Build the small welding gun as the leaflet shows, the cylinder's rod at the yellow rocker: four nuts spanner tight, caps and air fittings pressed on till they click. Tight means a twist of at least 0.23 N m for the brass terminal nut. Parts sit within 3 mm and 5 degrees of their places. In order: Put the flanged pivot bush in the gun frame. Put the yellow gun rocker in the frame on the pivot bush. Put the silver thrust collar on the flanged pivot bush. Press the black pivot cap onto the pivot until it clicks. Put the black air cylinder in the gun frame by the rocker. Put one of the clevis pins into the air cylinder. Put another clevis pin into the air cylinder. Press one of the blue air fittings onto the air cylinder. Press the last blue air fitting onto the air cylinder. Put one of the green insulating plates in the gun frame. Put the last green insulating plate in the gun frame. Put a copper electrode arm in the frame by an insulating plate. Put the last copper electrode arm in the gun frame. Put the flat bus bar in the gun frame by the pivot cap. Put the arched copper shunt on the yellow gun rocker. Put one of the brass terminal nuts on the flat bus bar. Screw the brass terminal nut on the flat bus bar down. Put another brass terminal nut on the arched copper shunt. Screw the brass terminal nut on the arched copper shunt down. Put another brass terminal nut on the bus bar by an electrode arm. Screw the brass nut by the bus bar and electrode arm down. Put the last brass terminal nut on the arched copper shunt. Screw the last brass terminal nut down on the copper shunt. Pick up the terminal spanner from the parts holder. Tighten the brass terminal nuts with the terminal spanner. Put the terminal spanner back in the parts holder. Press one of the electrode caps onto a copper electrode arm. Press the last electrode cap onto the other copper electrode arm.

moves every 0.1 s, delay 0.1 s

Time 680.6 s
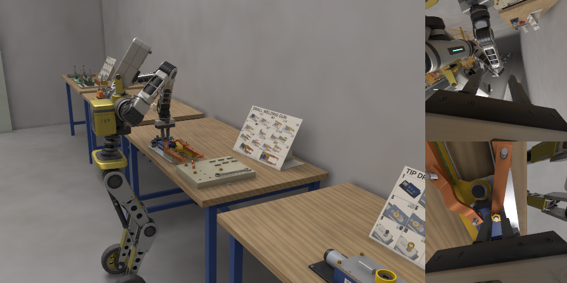C517 R430679837500600500415500447026e442569791 L427600881521506402589457516056e345607928

R499500500500456500500
R499500500500449500500
R500501500500448500500
R500501500500448500500
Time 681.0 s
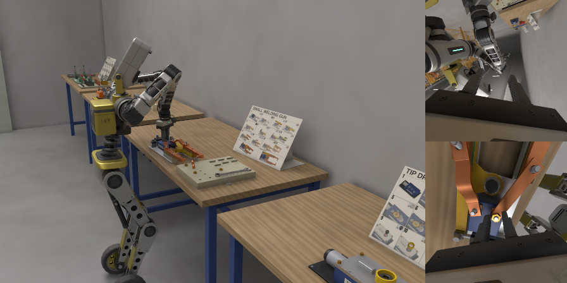C517 R430679837500600500466500406025e450575788 L427600881521506402589457516056e345607928

R500500500500449500500
R500500500500449500500
R500500500500449500500
R500500500500448500500
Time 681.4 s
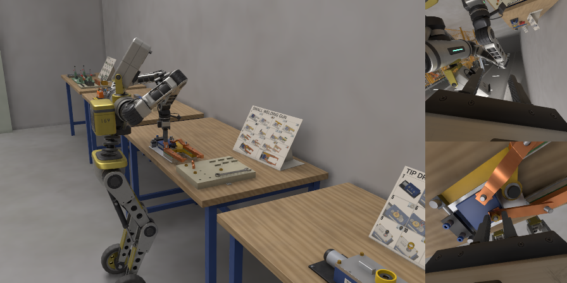C517 R430679837500600500543500410025e456581786 L427600881521506402589457516056e345607928

R500500500500448500500
R500500500500449500500
R500500500500449500500
R500500500500448500500
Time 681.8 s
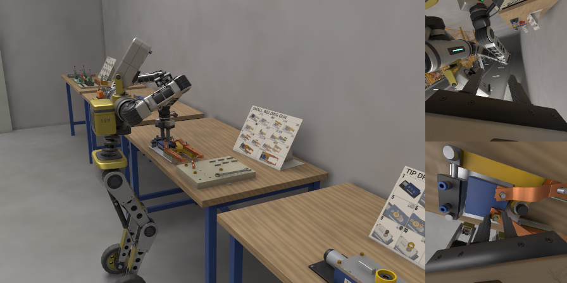C517 R430679837500600500595500467025e461587784 L427600881521506402589457516056e345607928

R500500500500448500500e505509497
R500500500500449500500
R500500501500449501500
R500500500500448501500
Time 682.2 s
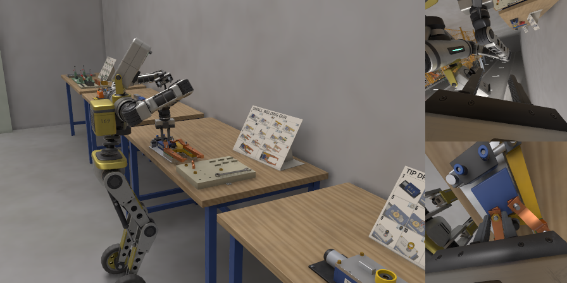C517 R430679837500600500585500553025e464592782 L427600881521506402589457516056e345608928

R500500500500448500500e504506498
R500500500500449500500
R500500500500449500500
R500500500500448500500
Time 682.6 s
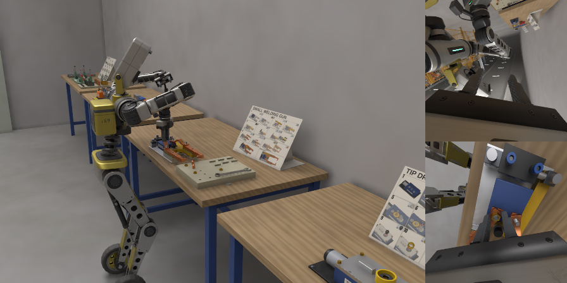C517 R430679837500600500531500595025e466596781 L427600881521506402589457516056e345607928

R500500500500448500500
R500500500500449500500e502505499
R500500500500449500500
R500500500500448500500
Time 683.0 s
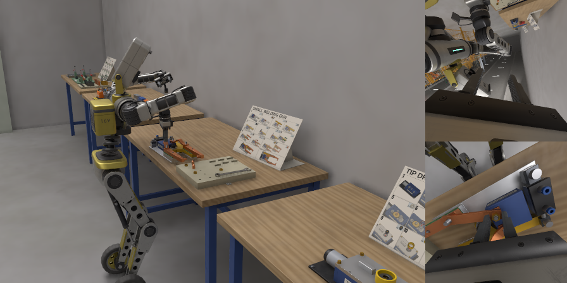C517 R430679837500600500454500589025e467599781 L427600881521506402589457516056e345607928

R500500500500452500475
R500500500500472500500
R500500500500497500500
R500501500500523500500e498495501
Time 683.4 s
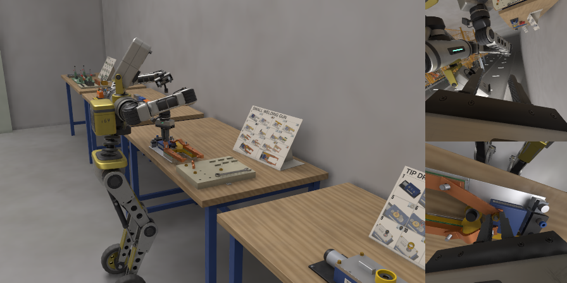C517 R430679837500600500415500553016e468601780 L427600881521506402589457516056e345607928

R500501500500543500500
R500501500500551500500
R500500500500553500500
R500500500500552500500e496491503
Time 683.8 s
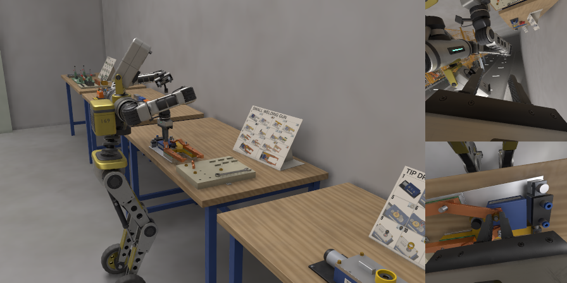C517 R430679837500600500464500593016e466598781 L427600881521506402589457516056e345608928

R500500500500552500500
R500500500500552500500
R500500500500552500500
R500500500500552500500e495490503
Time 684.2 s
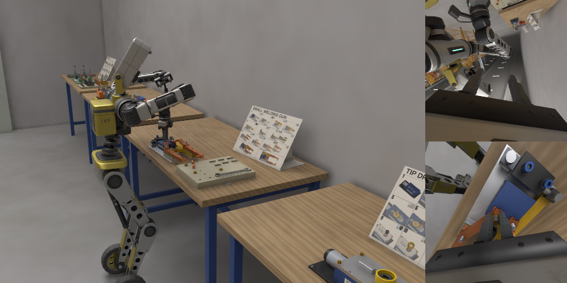C517 R430679837500600500541500591016e465595782 L427600881521506402589457516056e345607928

R500500500500552500500
R500500500500552500500
R500500500500552500500
R500500500500552500500e493488503
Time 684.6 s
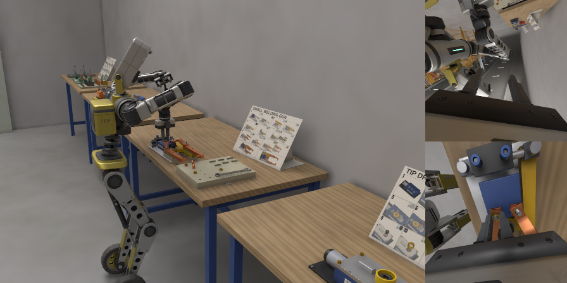C517 R430679837500600500594500534016e463591783 L427600881521506402589457516056e345607928

R500500500500552500500
R500500500500552500500
R500500500500552500500
R500500500500552500500
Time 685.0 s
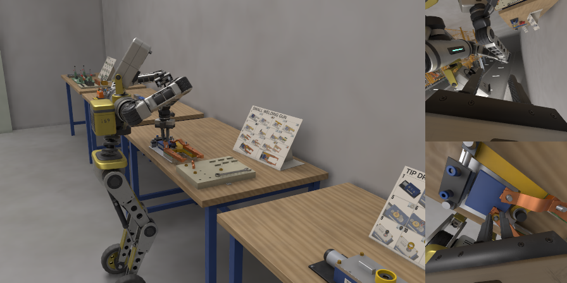C517 R430679837500600500590500456016e460585784 L427600881521506402589457516056e345608928

R500500500500552500500e489486505
R501500500500552500500
R501500500500551500500
R501500500500551500500
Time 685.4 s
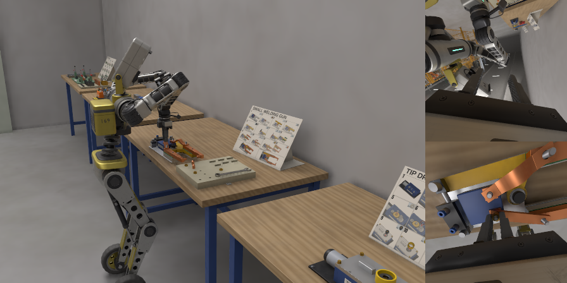C517 R430679837499600500532500405016e455580786 L427600881521506402589457516056e345608928

R501500500500552500500
R501500500500552499500
R501500500499552499500
R501500499499552500500
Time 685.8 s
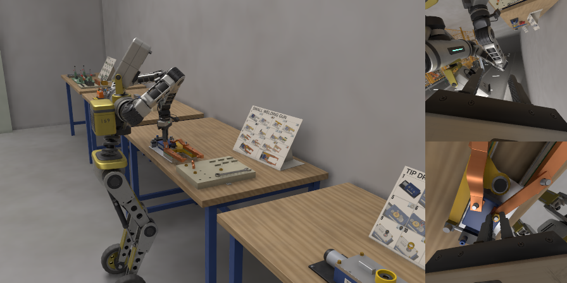C517 R430679837500600500455500411016e448574789 L427600881521506402589457516056e345608928

R501500499500548500500
R501500499500530499500
hold
hold
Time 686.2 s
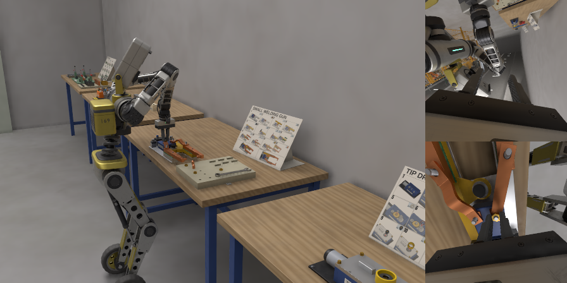C517 R430679837500600500414500449016e443570791 L427600881521506402589457516056e345608928

hold
R501500499500495500510
R501501499500487500509
R500501500500470500500
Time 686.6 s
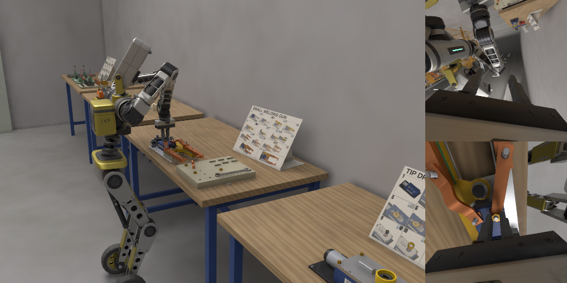C517 R430679837500600501416500445025e444571791 L427600881521506402589457516056e345608928

R499500500499454500500
R500500500500448499500
R500500500500447500500
R500500500500446500500
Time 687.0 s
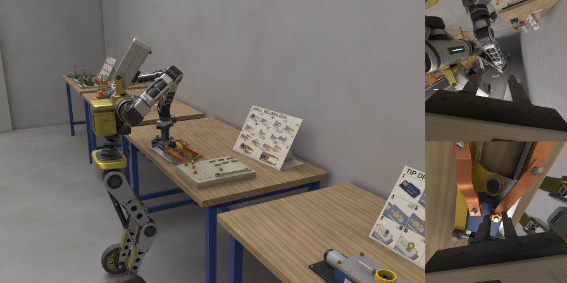C517 R430679837500600500470500405025e451576788 L427600881521506402589457516056e345608928

R500500501500446500500
R500500500500447500500
R500500500500447500500
R500500500500447500500
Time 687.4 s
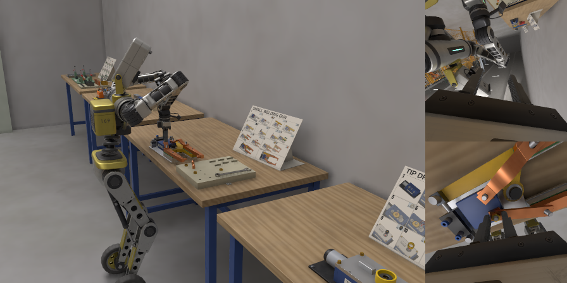C517 R430679837500600500549500413025e458583785 L427600881521506402589457516056e345608928

R500500500500447500500
R500500500500446500500e508510496
R500500500500446500500
R500500500500447500500
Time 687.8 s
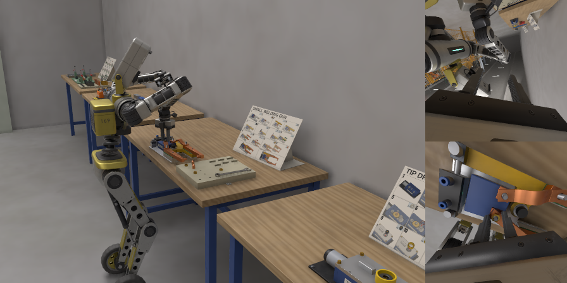C517 R430679837500600500597500477025e461588784 L427600881521506402589457516056e345607928

R500500500500447500500
R500500500500447500500
R500501500500447500500e504508498
R500500500500446500500
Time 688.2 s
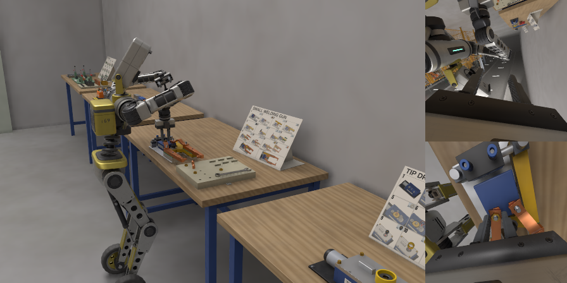C517 R430679837500600500577500563025e464593782 L427600881521506402589457516056e345607928

R500500500500446500500
R500500500499447500500
R500500500499451500475
R500500500500471500500
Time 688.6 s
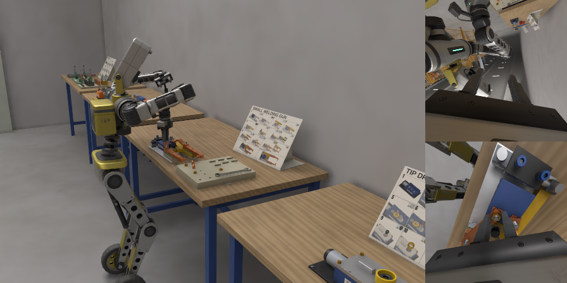C517 R430679837501600500517500599021e466597781 L427600881521506402589457516056e345607928

R499500500500496500500
R499500500500522500500e497494502
R500500500500541500500
R500500500500549500500
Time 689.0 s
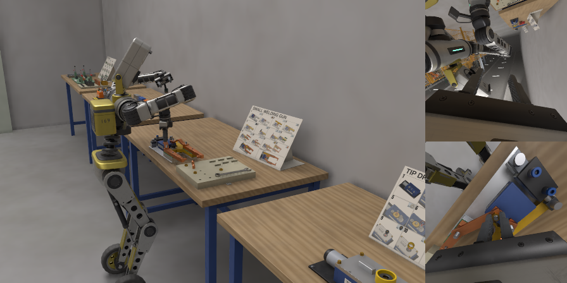C517 R430679837501600500524500597016e465595782 L427600881521506402589457516056e345608928

R500500500500550500500
R500500500501550500500e495490502
R500500501501550500500
R500500501500549500500
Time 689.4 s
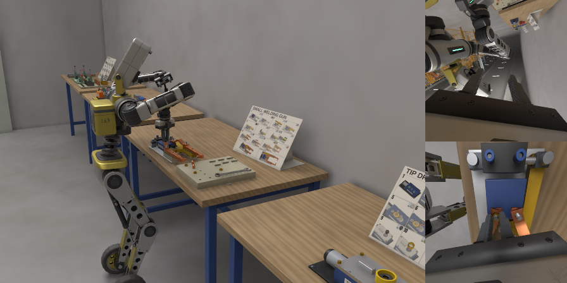C517 R430679837500600500585500553016e464592782 L427600881521506402589457516056e345608928

R500500501500549500500
R500500501500550500500e493487503
R500500501500550500500
R500500501500550499500
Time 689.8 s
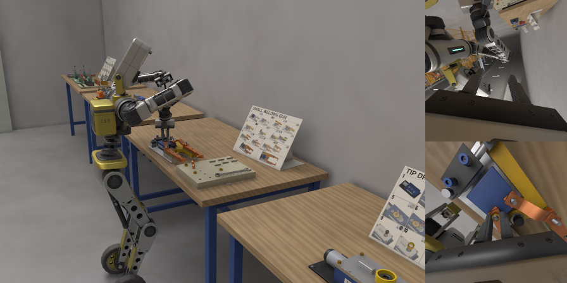C517 R430679837500600500598500480016e461587784 L427600881521506402589457516056e345608928

R501500501500549499500
R501500501500549500500
R501500500500550500500
R501500500500550499500
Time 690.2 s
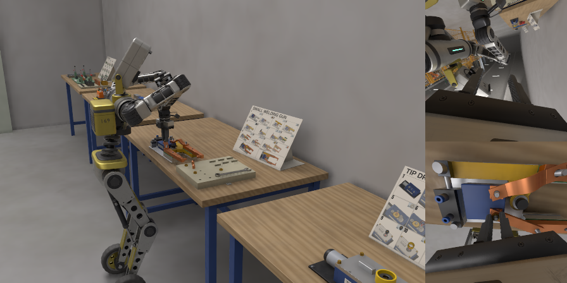C517 R429679837499600500557500418016e457583785 L427600881521506402589457516056e345608928

R501500500500550499500
R501500500500550500500
R501500500500546500500
R501500500500528499500
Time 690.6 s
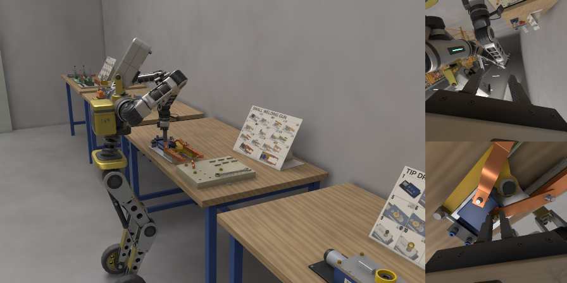C517 R429679837499600500485500401016e452577787 L427600881521506402589457516056e345608928

hold
R501500499500501500500
hold
R501500499499499500510
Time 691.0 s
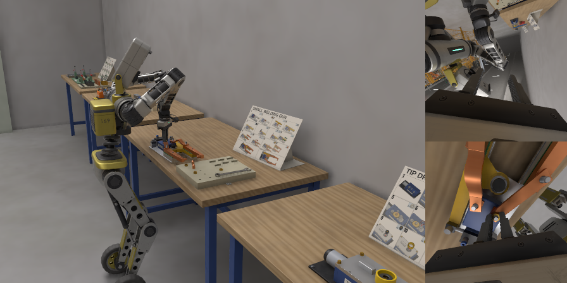C517 R429679837499600501469500405016e452577788 L427600881521506402589457516056e345608928

R501500499499495500509
R501500500500489500500
R500500500500476500500
R500500500500464500500
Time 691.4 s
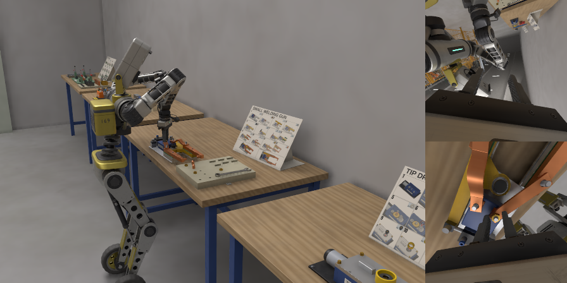C517 R430679837500600500482500402026e453578787 L427600881521506402589457516056e345608928

R500500500500459500500
R500500500500458500500e507508497
R500501500500458500500
R500500500501461500500
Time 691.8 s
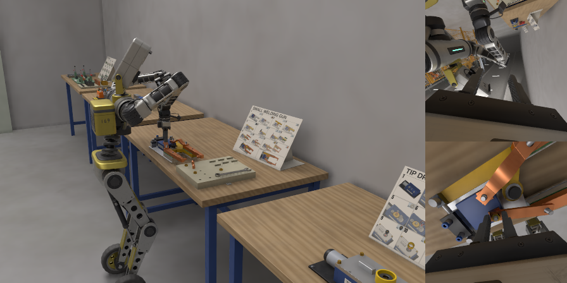C517 R430679837500600499543500410025e457583785 L427600881521506402589457516056e345608928

R500500500501476500500
R500500500
hold
R500500500500500500475
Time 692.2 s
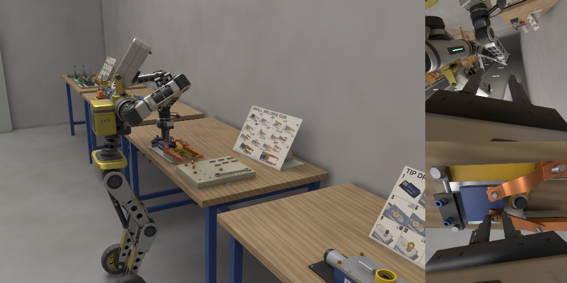C517 R430679837500600500567500426025e459584785 L427600881521506402589457516056e345608928

R500500500
hold
hold
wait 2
R500500500500518500508
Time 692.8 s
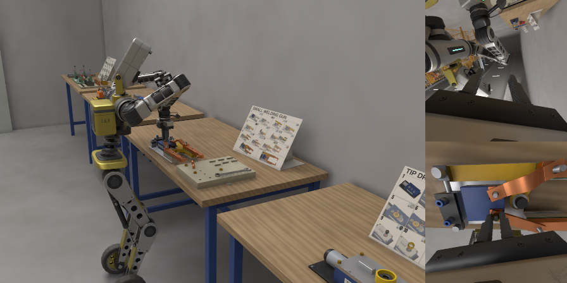C517 R430679837500600500567500426016e459584785 L427600881521506402589457516056e345608928

R500500500500535500500
R500500500499541500500
R500500500499538500500
R500500500500524500500
